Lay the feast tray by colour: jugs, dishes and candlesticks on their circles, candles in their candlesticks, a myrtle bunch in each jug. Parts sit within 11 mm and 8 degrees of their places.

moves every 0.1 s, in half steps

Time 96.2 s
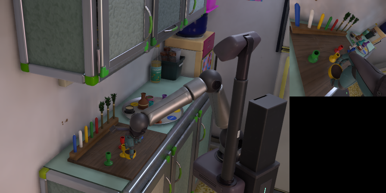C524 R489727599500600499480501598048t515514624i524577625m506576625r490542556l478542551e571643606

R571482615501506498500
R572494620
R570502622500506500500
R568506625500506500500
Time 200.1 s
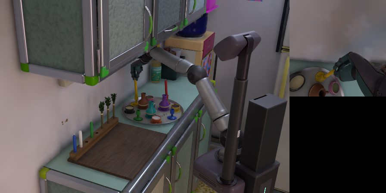C524 R489703761499600501440499580000t514541624i524556626m506550624r490541562l479540556e567663675

R503550500
R503560500
R504560501
hold
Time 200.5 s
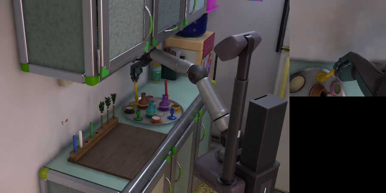C524 R489706760498600502440497580000t514542624i525557626m506550625r490541561l479540555e568662674

R504544501
R503542502
hold
hold
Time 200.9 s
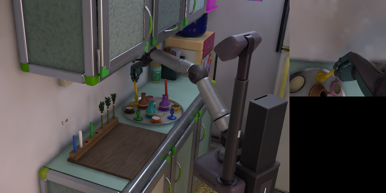C524 R489706761497600502440497580000t514542624i525557626m506550625r490541561l479540555e568662674

hold
R504546501
R504552501
hold
R502550501
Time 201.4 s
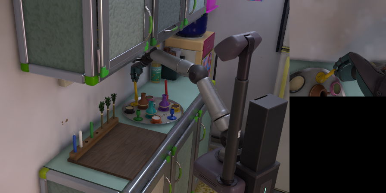C524 R489706761497600502440497580000t514542624i525558626m506550625r490541561l479540555e568662674

R502546501
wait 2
R502538501
R502512501
R502488501t501504499i498494499
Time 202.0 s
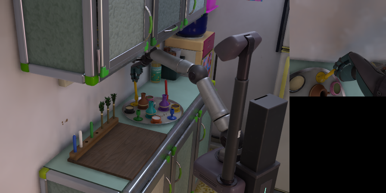C524 R489706761498600501440498580000t514542624i525558626m506550625r490541561l479540555e568663674

R502480501t500501500i500498500m500499500
R503478500t500499500i500502500m500501500
R504478498t500498500i500505500m500504500
R505484496t500492500i500510500m500510500r500500501l500500501
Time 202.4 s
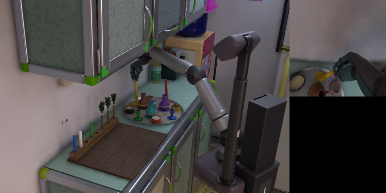C524 R489703761500600500440500580000t514541624i525558626m506552625r490541561l479540555e567664675

Rt500489500i500507499m500512500r500500502l500500502
Ri499504499r500499503
R503498500r500499503l500500502
Rt501498500i499500500m500502501r500500502
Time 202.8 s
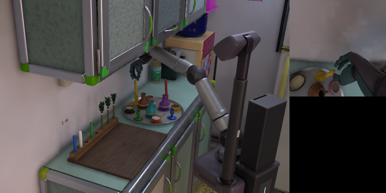C524 R489702761500600500440500580019t514530624i524565625m506563625r490540564l478540557e567664675

Rr500500502l500500501
Rt501499500m500502500
R502506501t500496500i500502500m500503500l500499501
R500514503
R499528504
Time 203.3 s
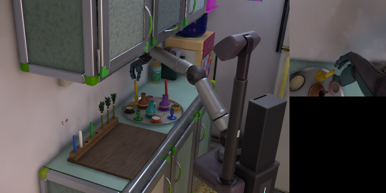C524 R489703761500600500440500580024t515527624i524566626m506566625r490540566l478539559e567664675

R500536503500502500500t500499500l501500501
R502540501
R503536500t500502500i500498500m500499500
R504528498t500505500i500494500m500495500
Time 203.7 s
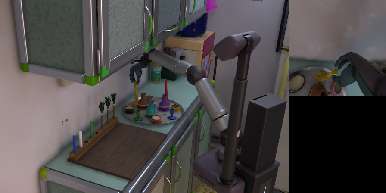C524 R489709762500600500440500580026t515526624i524567626m506567625r490540566l479539560e567664675

R504520498
R503510500t500505500i500494500m500495500
Rt500504500i500494500m500495500
Rt500504500i500494500m500495500
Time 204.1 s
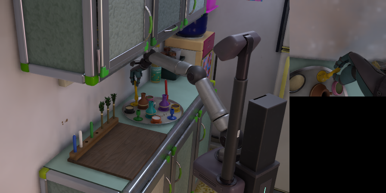C524 R489712761500600500440500580014t515531624i524560626m506561626r490540566l479539560e567664675

Rt500504500i500494500m500495500
Rt500499500i500498500m500494500
Ri500499499m500495500
Rm500494500
